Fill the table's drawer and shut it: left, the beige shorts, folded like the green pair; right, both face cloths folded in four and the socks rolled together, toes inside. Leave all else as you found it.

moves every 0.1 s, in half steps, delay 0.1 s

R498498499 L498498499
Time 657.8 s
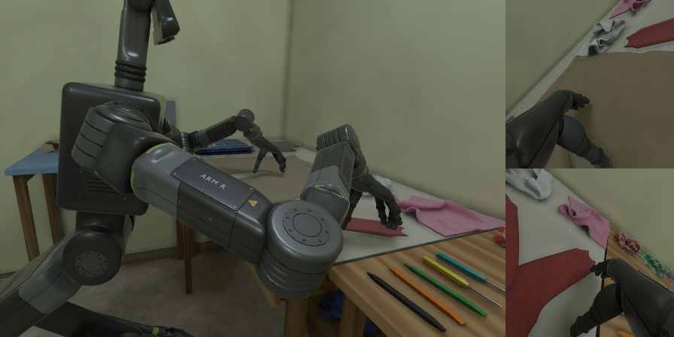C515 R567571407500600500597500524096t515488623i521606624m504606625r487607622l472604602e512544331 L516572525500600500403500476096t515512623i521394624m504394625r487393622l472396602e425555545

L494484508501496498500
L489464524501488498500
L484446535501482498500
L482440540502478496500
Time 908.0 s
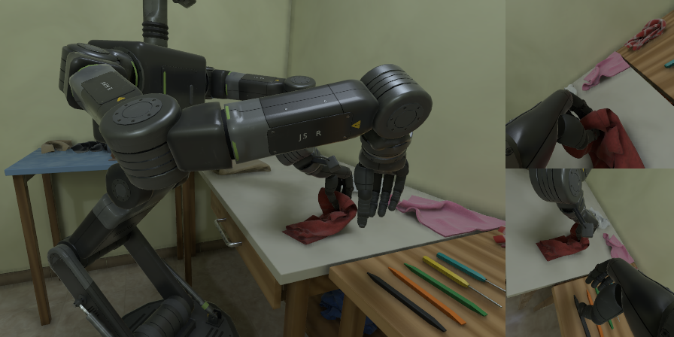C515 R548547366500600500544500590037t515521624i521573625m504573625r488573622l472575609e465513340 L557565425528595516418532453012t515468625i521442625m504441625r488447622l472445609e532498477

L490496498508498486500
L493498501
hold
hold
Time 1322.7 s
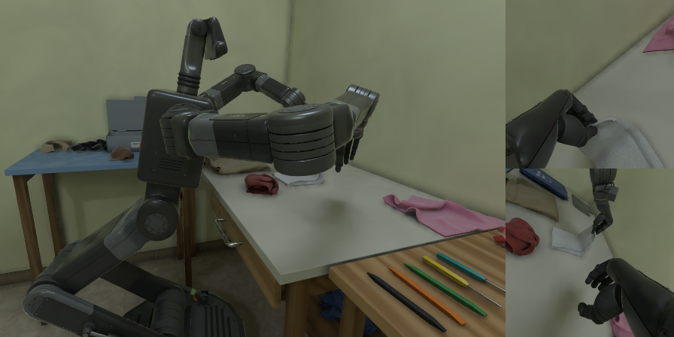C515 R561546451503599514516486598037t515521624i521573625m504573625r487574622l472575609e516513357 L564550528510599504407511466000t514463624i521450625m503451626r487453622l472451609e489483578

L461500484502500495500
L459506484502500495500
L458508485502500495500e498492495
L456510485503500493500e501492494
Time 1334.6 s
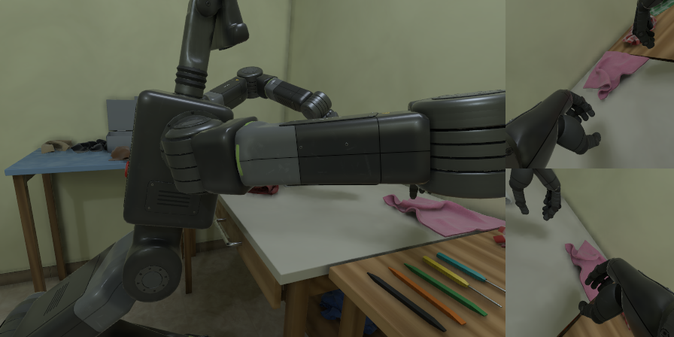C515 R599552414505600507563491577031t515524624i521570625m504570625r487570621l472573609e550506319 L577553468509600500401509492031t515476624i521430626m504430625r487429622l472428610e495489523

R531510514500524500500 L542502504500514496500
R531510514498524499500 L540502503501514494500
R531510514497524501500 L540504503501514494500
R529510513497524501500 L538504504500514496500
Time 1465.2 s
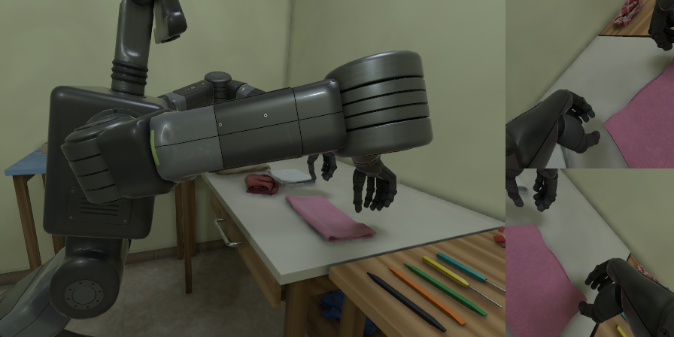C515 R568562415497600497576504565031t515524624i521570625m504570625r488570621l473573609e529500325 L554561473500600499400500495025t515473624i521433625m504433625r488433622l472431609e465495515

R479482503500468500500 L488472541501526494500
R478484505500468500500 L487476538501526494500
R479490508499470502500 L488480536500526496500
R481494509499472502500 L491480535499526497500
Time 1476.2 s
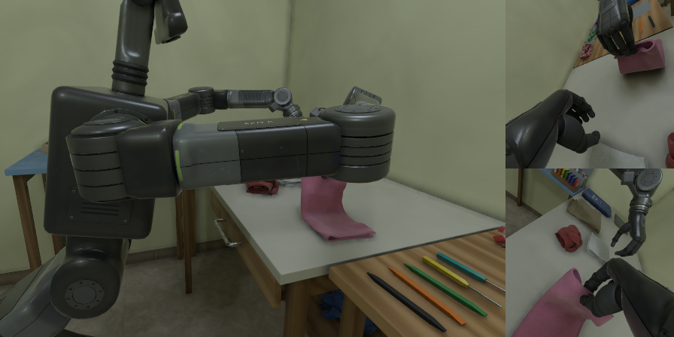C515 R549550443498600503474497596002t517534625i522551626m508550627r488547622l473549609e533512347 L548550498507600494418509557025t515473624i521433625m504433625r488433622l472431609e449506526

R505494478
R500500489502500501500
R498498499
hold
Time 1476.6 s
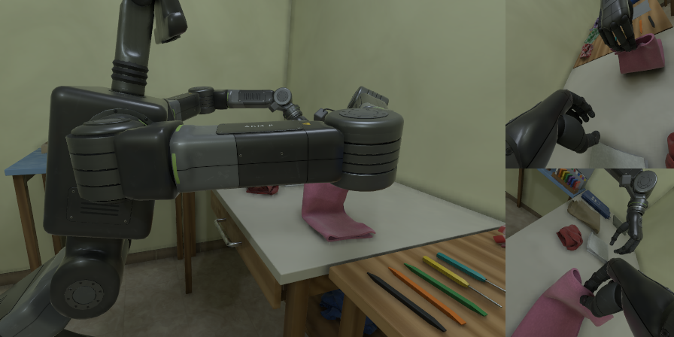C515 R550550439498600505474495596002t517534625i522551626m508550627r488547622l473549609e533513343 L548549498507600494418509557025t515473624i521433625m504433625r488433622l472431609e449506526

hold
hold
R503498484
R507500470503500499500
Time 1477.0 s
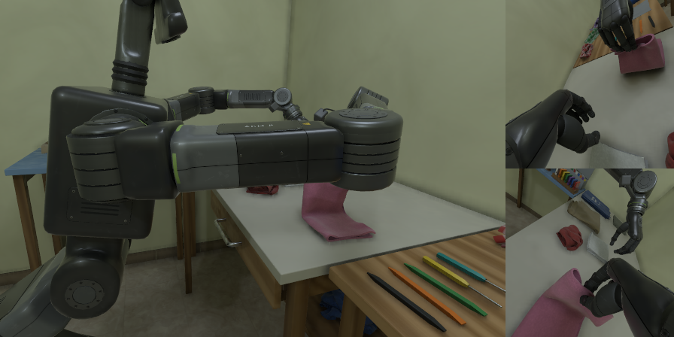C515 R550550439498600505474495596002t517534625i522551626m508550627r488547622l473549609e533513343 L548549498507600494418509557025t515473624i521433625m504433625r488433622l472431609e449506526

R508504464504500500500
R506506463506500501500
R507508466
R507508466504500502500
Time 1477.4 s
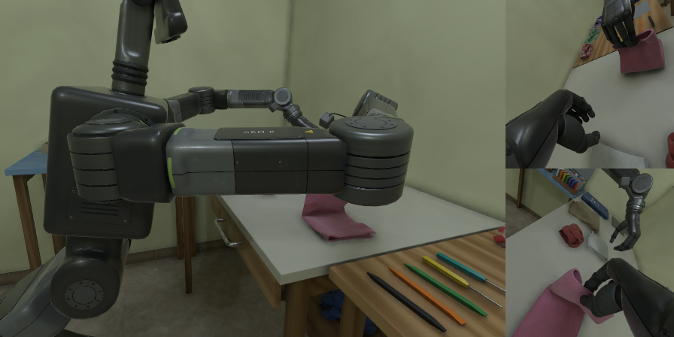C515 R552551433498600508474492596002t517534625i522551626m508550627r488547622l473549609e533515336 L548549498507600494418509557025t515473624i521433625m504433625r488433622l472431609e449506526

R506510468
R506510468504500502500e495508472
R509512467
R508514464504500500500
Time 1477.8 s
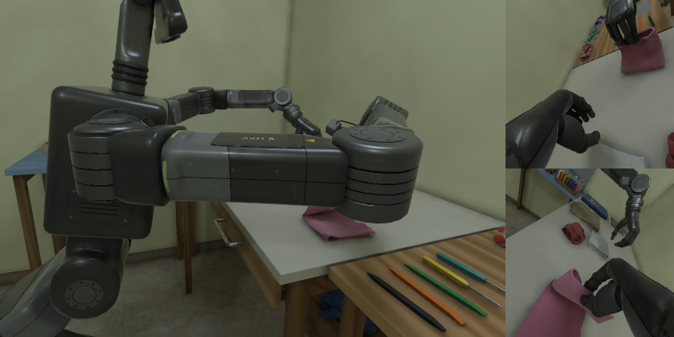C515 R554554426497599510474490596002t517534624i522551626m508550627r488547622l473549609e532518330 L548549498507600494418509557025t515473624i521433625m504433625r488433622l472431609e449506526

R505520465
R507522466504498502500
R507524470
R506526472504500502500
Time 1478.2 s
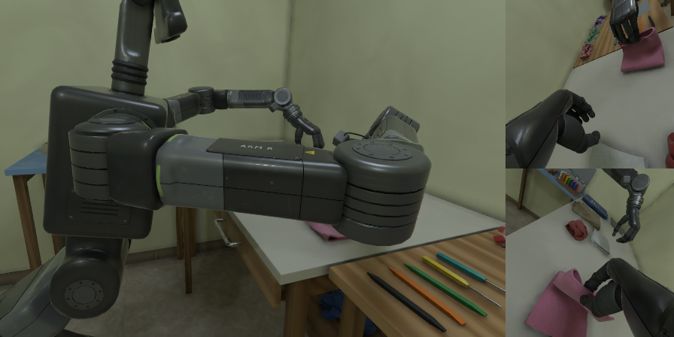C515 R555558420496599512473487595002t517534624i522551626m509550627r488547622l473549609e531521324 L548549498507600494418509557025t515473624i521433625m504433625r488433622l472431609e449506526

R505524474
R504524476
R503524479
R502524481502500501500
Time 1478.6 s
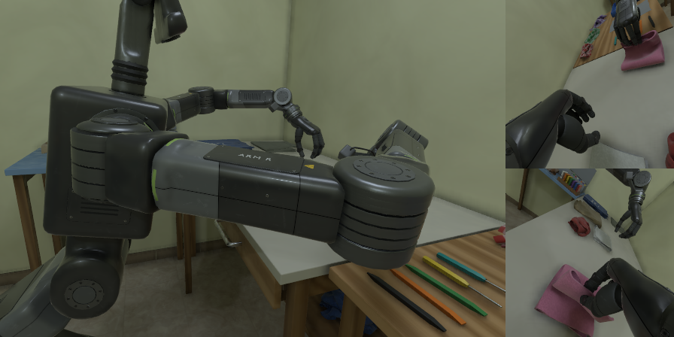C515 R557564415496599514474486595002t517534624i522551626m509550627r488547622l473549609e530525320 L548549498507600494418509557025t515473624i521433625m504433625r488433622l472431609e449506526

R503522484
R502520486503500499500
R501518487e497504492
R500514489
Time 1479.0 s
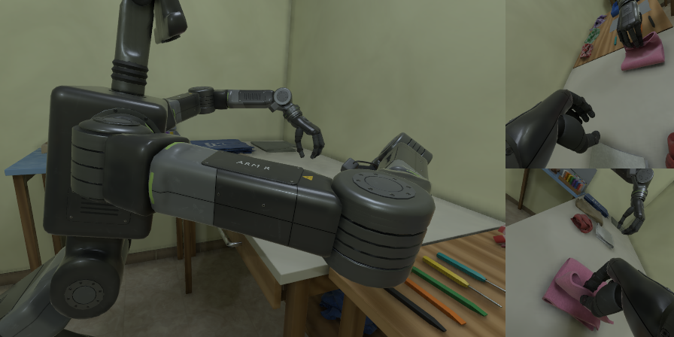C515 R557569412496599515474484595002t517534624i522551626m509550627r488547622l473549609e529529317 L548549498507600494418509557025t515473624i521433625m504433625r488433622l472431609e449506526

R501512492498500499500
R501512494
R500512496498500499500
R500510496498500499500
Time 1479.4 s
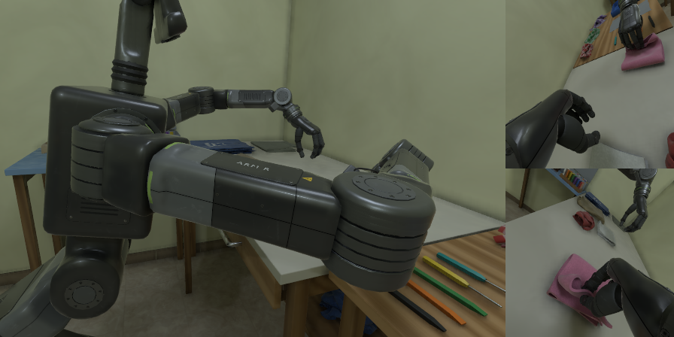C515 R558572411496599514474485595002t517534624i522551626m509550627r488547622l473549609e528529316 L548549498507600494418509557025t515473624i521433625m504433625r488433622l472431609e449506526

hold
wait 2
R498500495
R499500493t501528488i498487494m496491494r499504501l499503500
R500498491t499510496i499501499m496504498r499514502l498512501
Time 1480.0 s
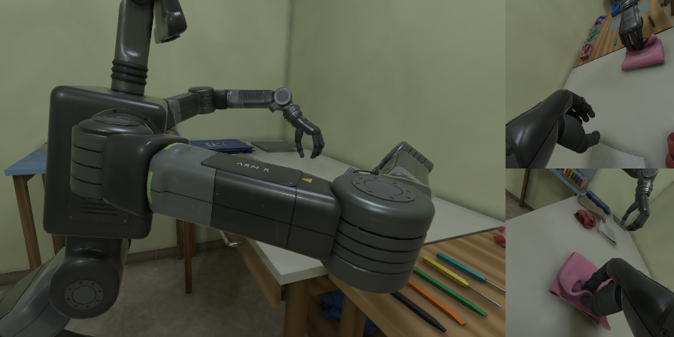C515 R558573410497599513474486595002t517534624i522551626m509550627r488547622l473549609e528529316 L548549498507600494418509557025t515473624i521433625m504433625r488433622l472431609e449506526

R501498492t498493499i499515500m498519500r499524502l499520501
R501498492t499486500i499514499m500515499r500516500l500516500
R501498494t499484501i498518499m500513499r501507498l500512499
R499496493t500492501i499510500m499507499r501505498l501507499
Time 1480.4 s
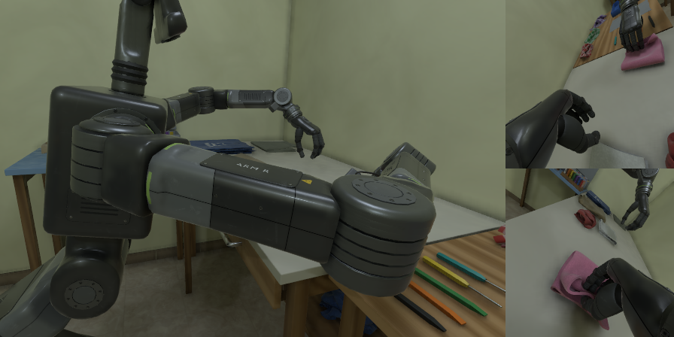C515 R558573409497599513474486595020t515529623i522563626m505565626r487567623l471567610e528530315 L548550498507600494418509557025t515473624i521433625m504433625r488433622l472431609e449506526

R500496491i499504500
R500496491t500501500m500502500
R501496494i500499500
R501496494
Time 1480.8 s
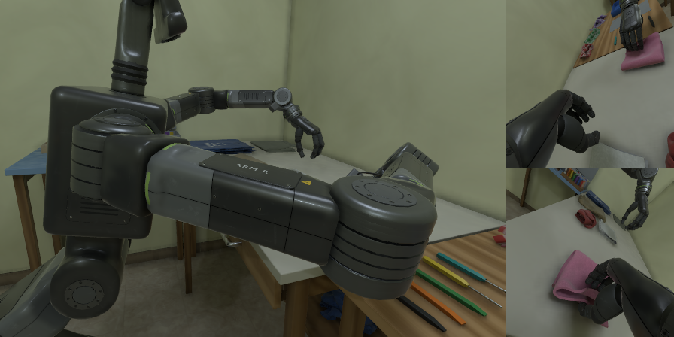C515 R559573408497599513474486595036t515521624i521572625m504572625r488572621l472574609e527529314 L548549498507600494418509557025t515473624i521433625m504433625r488433622l472431609e449506526

R501498494
R499498493
hold
hold
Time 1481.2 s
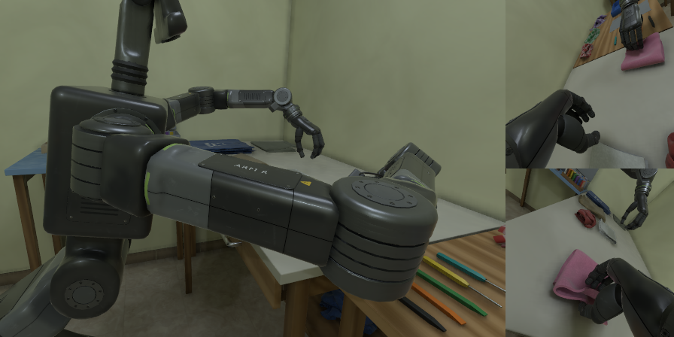C515 R559572407497599513474486595035t515522624i521571625m504572625r488572621l472574609e527530314 L548549498507600494418509557025t515473624i521433625m504433625r488433622l472431609e449506526

R498498499
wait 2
R500496496
R501494494498500499500
R501492492496500500500
R499490493
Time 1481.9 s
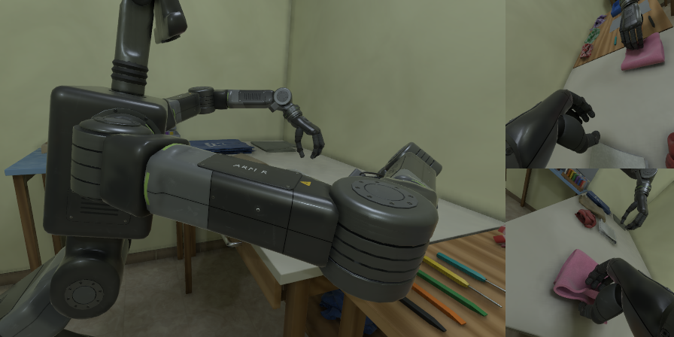C515 R559572406497599513474487596035t515522624i521571625m504572625r488572621l472574609e527529313 L548549498507600494418509557025t515473624i521433625m504433625r488433622l472431609e449506526

R499490493498500499500
R499488493496500498500
R501486494
R500486496496500498500
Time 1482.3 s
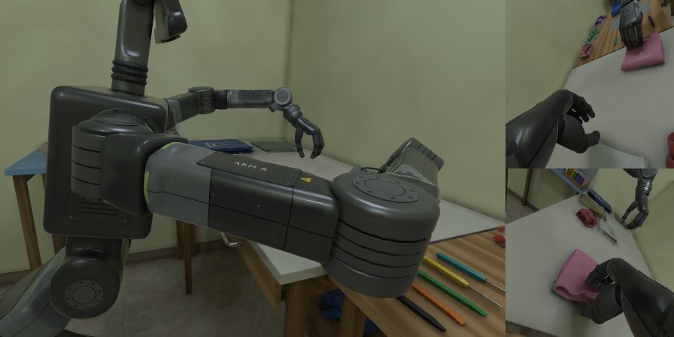C515 R559570405497599510474489596035t515522624i521571625m504572625r488572621l472574609e527528313 L548549498507600494418509557025t515473624i521433625m504433625r488433622l472431609e449506526

R500484496496500498500
R499484497494500499500
R499482497
R499480497496500498500
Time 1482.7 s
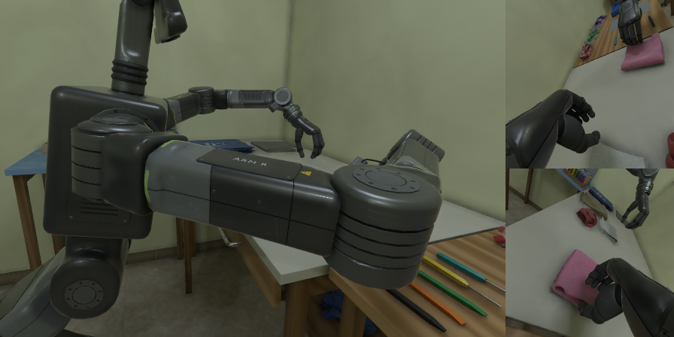C515 R560568404498600507474493596035t515522624i521571625m504572625r488572621l472574609e528526314 L548549498507600494418509557025t515473624i521433625m504433625r488433622l472431609e449506526

R498478499496502498500
R497476501495502498500
R497476501495502498500
R497474501496502500500e502478505
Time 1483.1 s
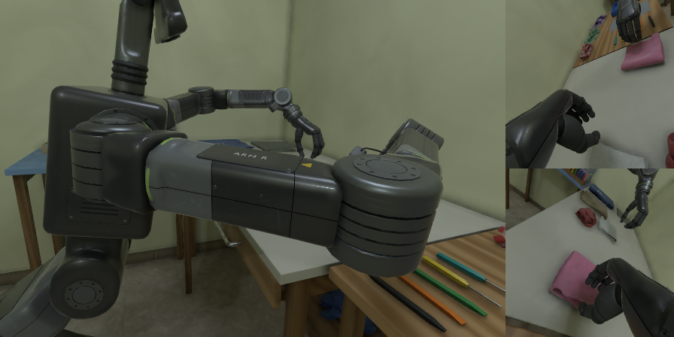C515 R560564404499600504474496597035t515522624i521571625m504572625r488572621l472574609e528523315 L548549497507600494418509557025t515473624i521433625m504433625r488433622l472431609e449506526

R497474501496504500500
R497472501496504498500
R498482499496502498500
hold
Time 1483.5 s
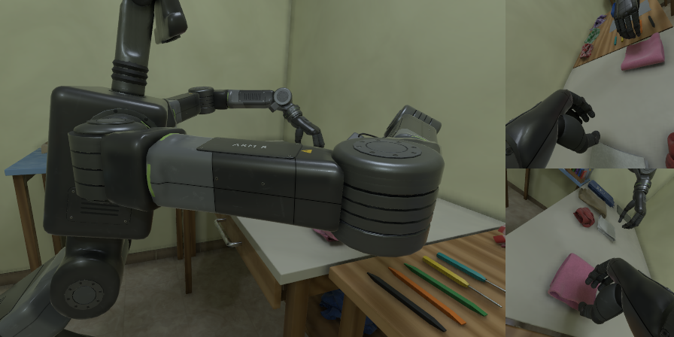C515 R560559404500600501477499597035t515522624i521571625m504572625r488572621l472574609e529519316 L548549498507600494418509557025t515473624i521433625m504433625r488433622l472431609e449506526

R499498497
hold
hold
B496502500
B490506501
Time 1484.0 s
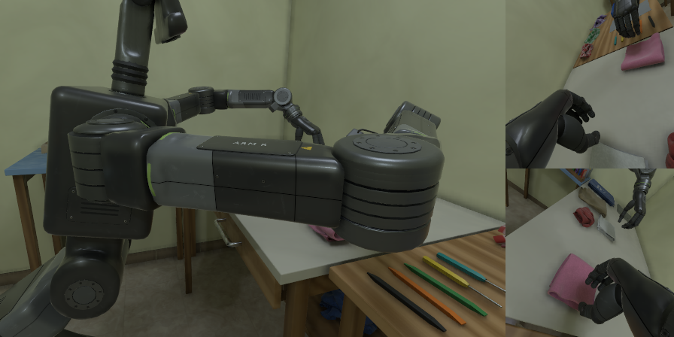C515 R560558404500600500477500597035t515522624i521571625m504572625r488572621l472574609e529518316 L548549498507600494418509557025t515473624i521433625m504433625r488433622l472431609e449506526

B483510503
B476514504
B468518505
B462522506
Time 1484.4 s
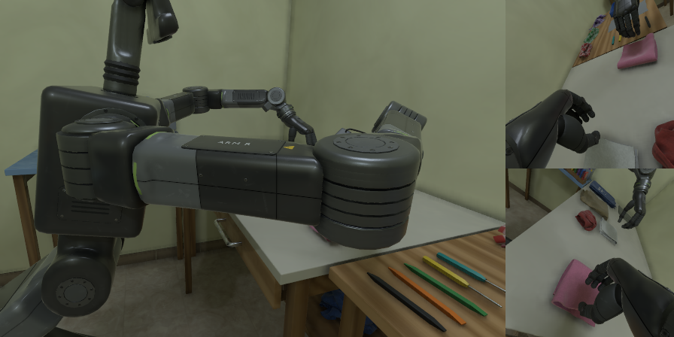C515 R553558407500600500476500597035t515522624i521571625m504572625r488572621l472574609e522518318 L540549500507600495418509556025t515473624i521433625m504433625r488433622l472431609e441506528

B456525507
B451527508
R497498501 B447530508
B442533509
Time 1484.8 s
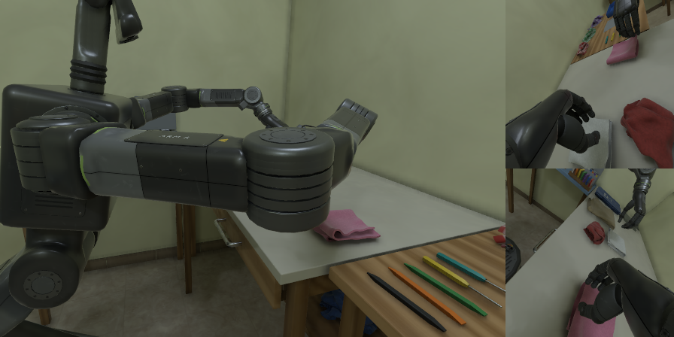C515 R533558414500600500474500597035t515522624i521571625m504572625r488572621l472574609e504518325 L518549507507600495417509555025t515473624i521433625m504433625r488433622l472431609e419506533

B440534509
B437535510
B435536510
B435537510
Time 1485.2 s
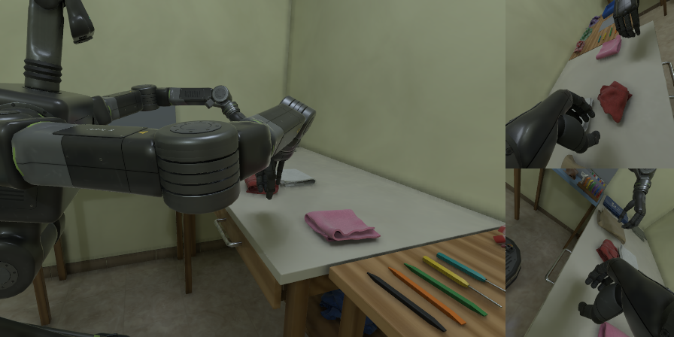C515 R504558424500600500472500596035t515522624i521571625m504572625r488572621l472574609e478518334 L487549516507600495415509552025t515473624i521433625m504433625r488433622l472431609e387506539

B436537510
B438536510
B439534510
B442532509
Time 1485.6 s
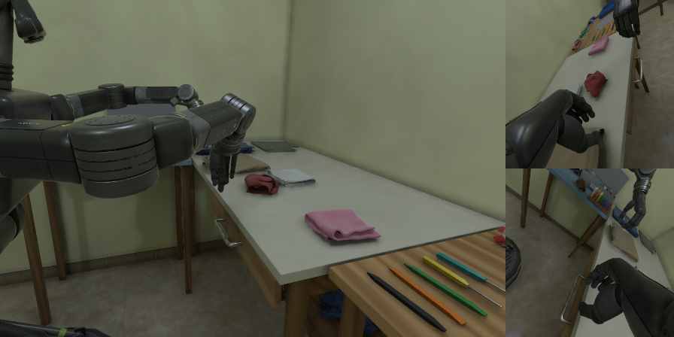C515 R473558434500600500469500595035t515522624i521571625m504572625r488572621l472574609e449518343 L454549526507600495414509550025t515473624i521433625m504433625r488433622l472431609e353506546

B446531508
B449529508
B455525507
B461522506
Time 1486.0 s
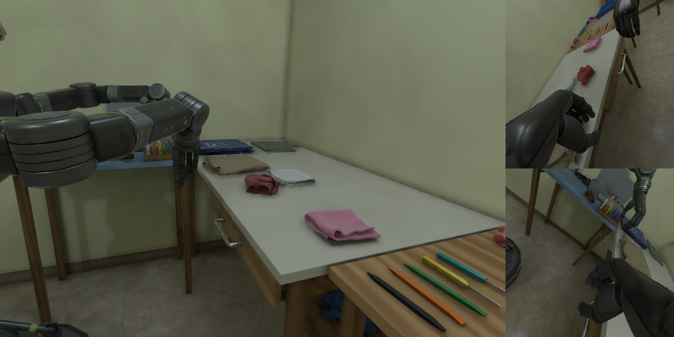C515 R446558441500600500467500594035t515522624i521571625m504572625r488572621l472574609e425518350 L424549532508600495413509548025t515473624i521433625m504433625r488433622l472431609e324506550

B468518505
B475515504
B481511503
B489507502
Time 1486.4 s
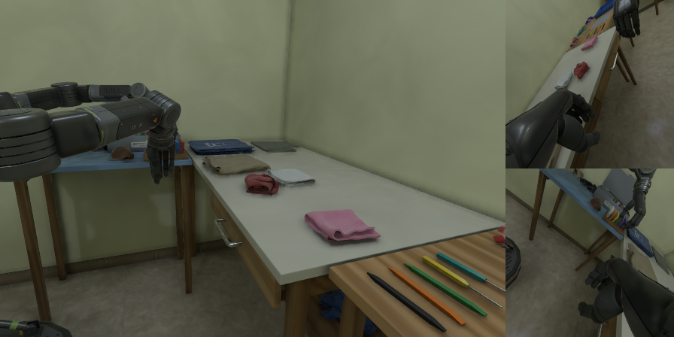C515 R430558445500600500465500594035t515522624i521571625m504572625r488572621l472574609e410518354 L406549536508600495412509546025t515473624i521433625m504433625r488433622l472431609e306506552

hold
hold
hold
hold
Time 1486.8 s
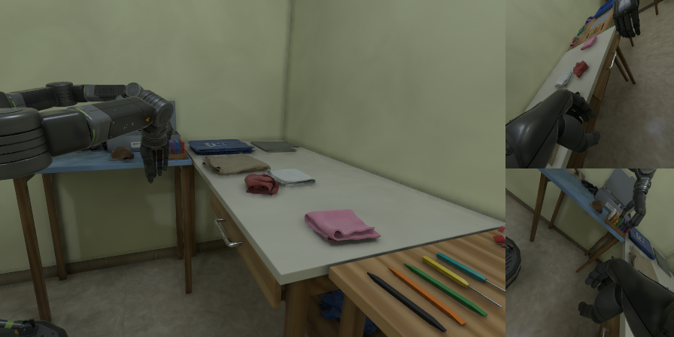C515 R426558446500600500465500594035t515522624i521571625m504572625r488572621l472574609e407518355 L403550537508600495412509546025t515473624i521433625m504433625r488433622l472431609e302506553

hold
hold
hold
hold
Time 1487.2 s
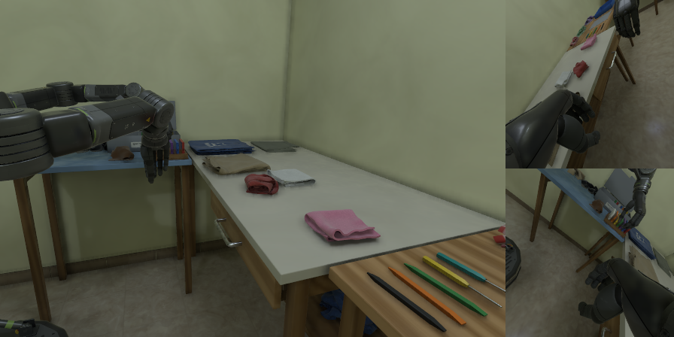C515 R426558446500600500465500594035t515522624i521571625m504572625r488572621l472574609e407518355 L403549537508600495412509546025t515473624i521433625m504433625r488433622l472431609e302506553

hold
hold
R499498497502502501500t500499500i500501500m500501500r500501500l500501500
R510502493507512499500i500502500l500502500
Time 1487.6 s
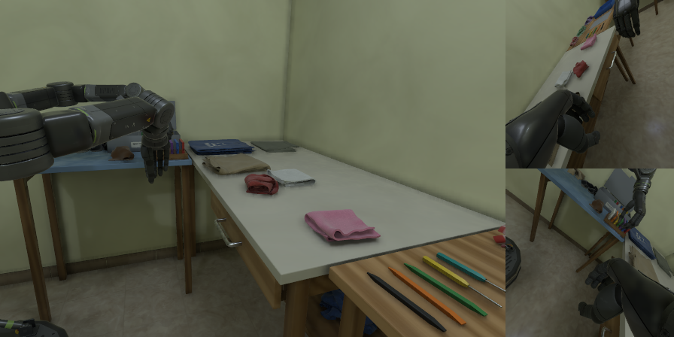C515 R426558446500600500465500594035t515522624i521571625m504572625r488572621l472574609e407518355 L403549537508600495412509546025t515473624i521433625m504433625r488433622l472431609e302506553

R518506489513522500500r500501500
R524508487518528499500
R524508487518528499500
R521510488518528499500
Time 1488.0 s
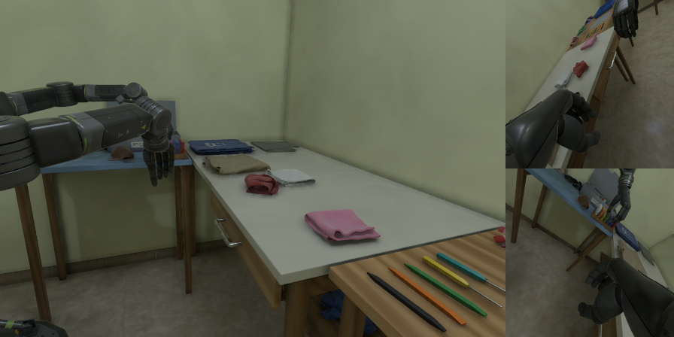C515 R431559445501600509480491598037t515521624i521573625m504573625r488573621l472576609e405521349 L403549537508600495412509546025t515473624i521433625m504433625r488433622l472431609e302506553

R520512489518530499500
R522512490518530499500
R520512489518528499500
R520514489518528499500e484508467
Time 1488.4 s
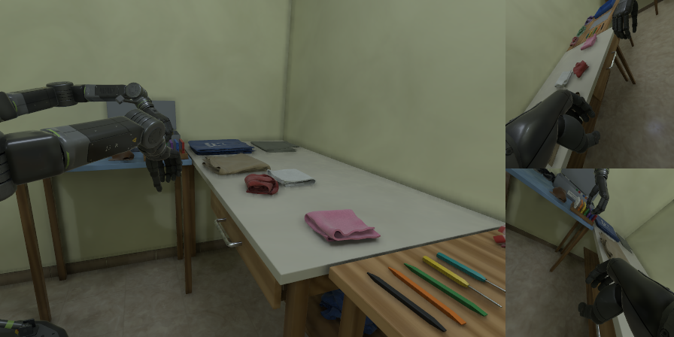C515 R435562443504598521500479598037t515521624i521573625m504573625r488573621l472576609e402524341 L403549537508600495412509546025t515473624i521433625m504433625r488433622l472431609e302506553

R520516489518530499500
R519514491519530498500
R517516492519530498500
R517516492518530499500
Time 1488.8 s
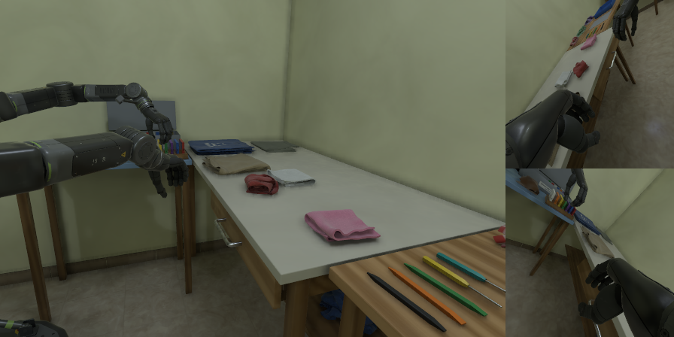C515 R440565442510594532521466592037t515521624i521573625m504573625r488573621l472576609e399526334 L403549537508600495412509546025t515473624i521433625m504433625r488433622l472431609e302506553

R517518492518528499500
R516518494517526492500
R511522496517526488500
R509522495517526486500e479574488
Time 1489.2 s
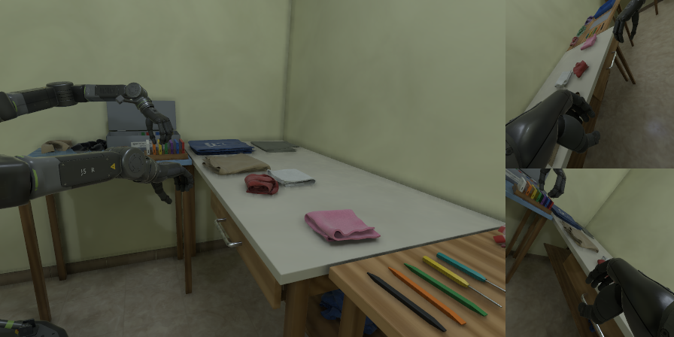C515 R444569441520589541537455581037t515521624i521573625m504573625r488573621l472576609e397528330 L403549537508600495412509546025t515473624i521433625m504433625r488433622l472431609e302506553

R511524494517526486500e473596492
R514528493516526485500e467604500
R514528493516526483500e464604508
R511528494516526483500
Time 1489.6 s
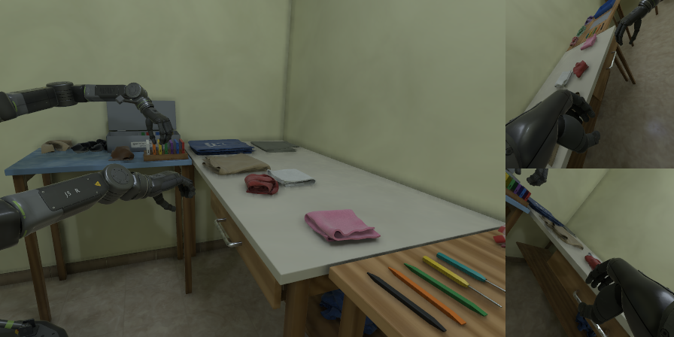C515 R447575441536581546545442568037t515521624i521573625m504573625r488573621l472576609e392545328 L403549537508600495412509546025t515473624i521433625m504433625r488433622l472431609e302506553

R511530496518526484500
R512528497518526484500
R512530497516528483500
R512528497516528485500
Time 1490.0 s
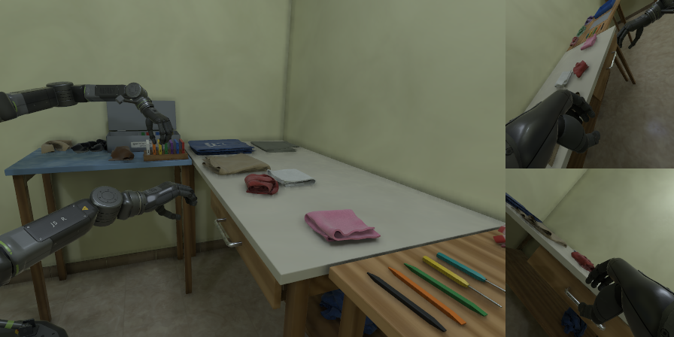C515 R450580440553571547549429551037t515521624i521573625m504573625r488573621l472576609e382567332 L403549537508600495412509546025t515473624i521433625m504433625r488433622l472431609e302507553

R513528500516526485500
R514524502516526483500
R514524504516526485500
R514520504510520487500
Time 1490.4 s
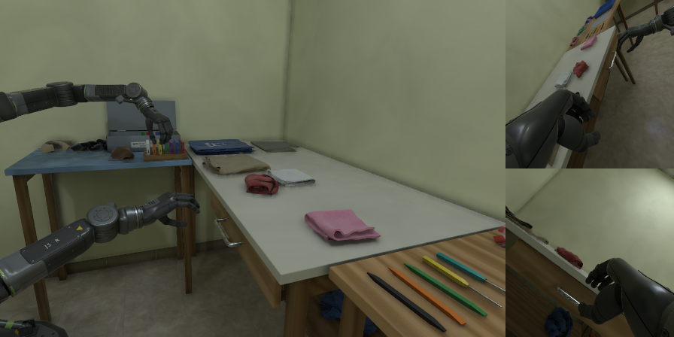C515 R454586440568559544549419532037t515521624i521573625m504573625r488573621l472576609e367587345 L403549537508600495412509546025t515473624i521433625m504433625r488433622l472431609e302507553

R515518505505512489500
R517514506504508491500
R520514505504508491500
R522510505504508491500
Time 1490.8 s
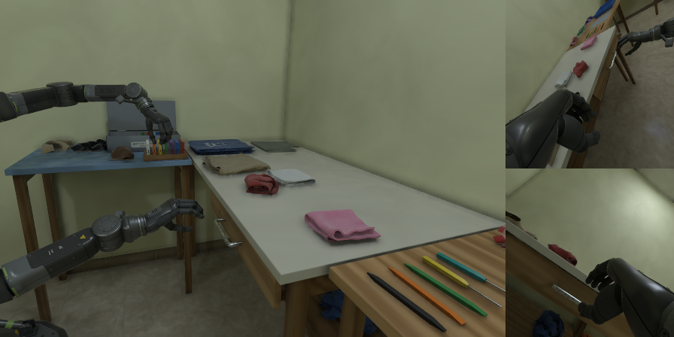C515 R458590441576552540546415524037t515521624i521573625m504573625r488573621l472576609e355597360 L403549537508600495412509546025t515473624i521433625m504433625r488433622l472431609e302507553

R522510505504508491500
R524504504504510491500
R517512506503508493500e451488647
R506512505e467484606
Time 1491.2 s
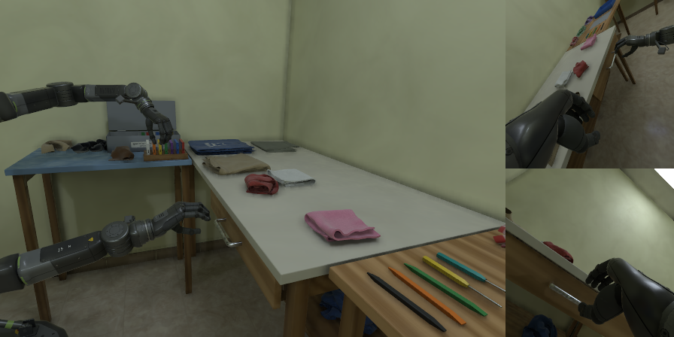C515 R463591442581546536542411519037t515521624i521573625m504573625r488573621l472576609e346600381 L403549537508600495412509546025t515473624i521433625m504433625r488433622l472431609e302507553

R499508502e486492546
Re499500508
hold
hold
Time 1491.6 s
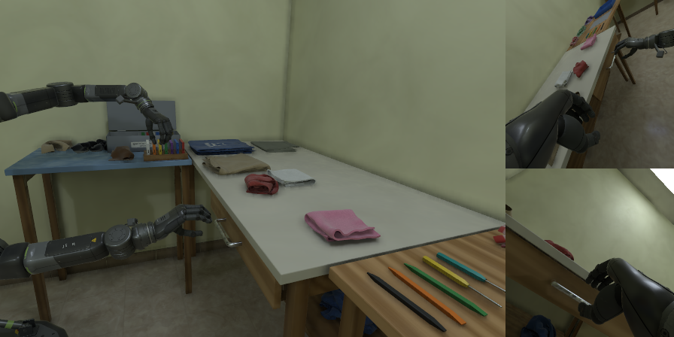C515 R464593443582545536541411518037t515521624i521573625m504573625r488573621l472576609e342598394 L403550537508600495412509546025t515473624i521433625m504433625r488433622l472431609e302507553

Re506502487
Re509504476
hold
Re508502482
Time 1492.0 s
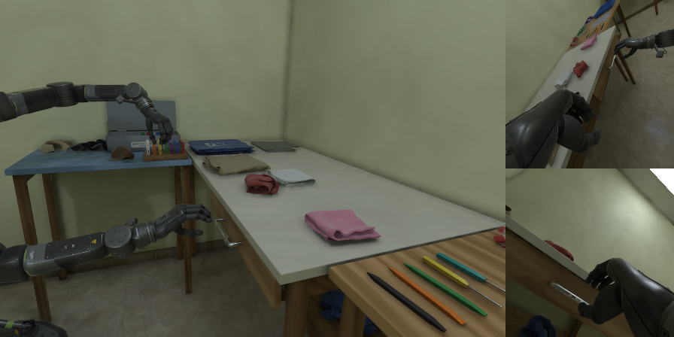C515 R464593443582545536541411518037t515521624i521573625m504573625r488573621l472576609e343598392 L403549537508600495412509546025t515473624i521433625m504433625r488433622l472431609e302506553

hold
Re507502485
hold
hold
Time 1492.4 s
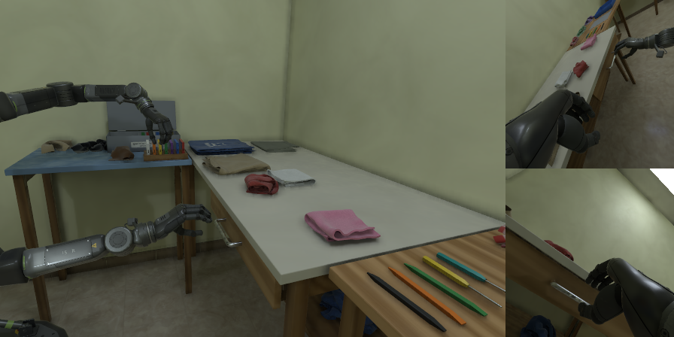C515 R464593443582545536541411518037t515521624i521573625m504573625r488573621l472576609e344599389 L403550537508600495412509546025t515473624i521433625m504433625r488433622l472431609e302506553

Re504500491
hold
hold
hold
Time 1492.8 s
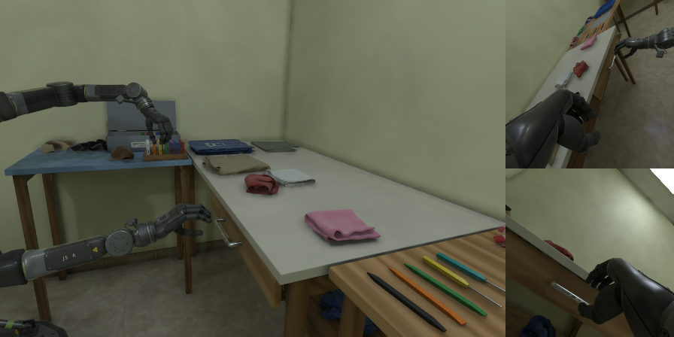C515 R464593443582545536541411518037t515521624i521573625m504573625r488573621l472576609e345599387 L403549537508600495412509546025t515473624i521433625m504433625r488433622l472431609e302506553

Re505500494
hold
hold
Re505500494
